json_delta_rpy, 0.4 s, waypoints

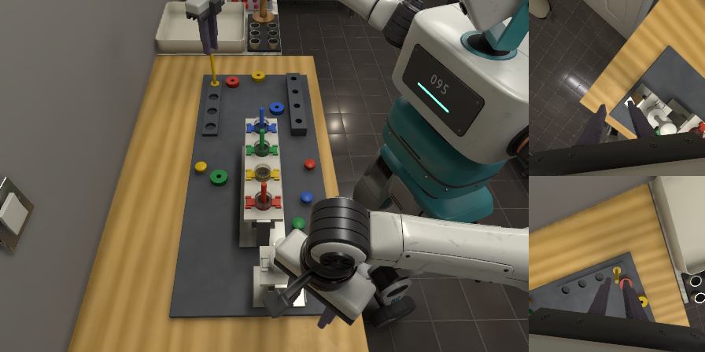R 482 -582 162, 0 0 -100, -76 -65 0, 28. L 548 268 195, 0 0 -100, 47 -88 0, 50. Base. Camera 691 401 777, -23 -57 -79, -93 36 2

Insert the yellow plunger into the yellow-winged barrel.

{"right": {"position": {"x": 0.1, "y": 0.8, "z": -34.4}, "rotation": {"roll": 0.0, "pitch": 0.1, "yaw": 0.0}}, "left": {"position": {"x": 0.1, "y": -0.2, "z": 0.2}}}
